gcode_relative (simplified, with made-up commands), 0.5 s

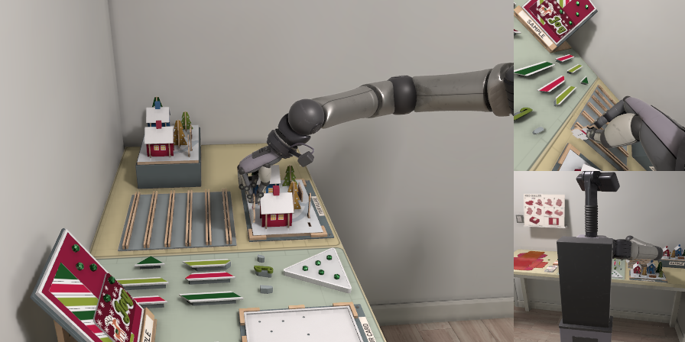R 598 -226 117, 3 0 -100, 99 -14 3, 0, tips 12 32 105, 14 43 105, 5 37 56, -8 35 50. Base. Camera 721 683 614, -13 -89 -43, -99 14 1

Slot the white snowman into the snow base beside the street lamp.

G91 G1 X-100.1 Y-42.7 Z9.0 A-0.4 B-1.3 C0.6 S0.0
